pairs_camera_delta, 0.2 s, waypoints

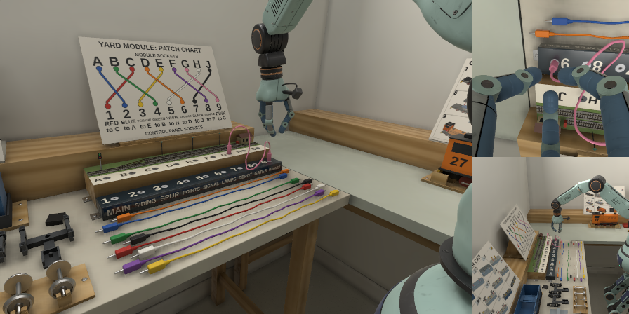R 115 -81 815, 11 91 40, -98 15 -8, 22, tips 0 -19 147, 16 9 146, -16 10 146. Base. Camera 326, 4 -94 -33

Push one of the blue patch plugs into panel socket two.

position x=+0 y=+18 z=-8 rotation rx=+2.1 ry=-5.7 rz=-7.1 grip=+1 thumb thumb_x=+0 thumb_y=+0 thumb_z=+0 index index_x=+0 index_y=+0 index_z=+0 middle middle_x=+0 middle_y=-1 middle_z=+0
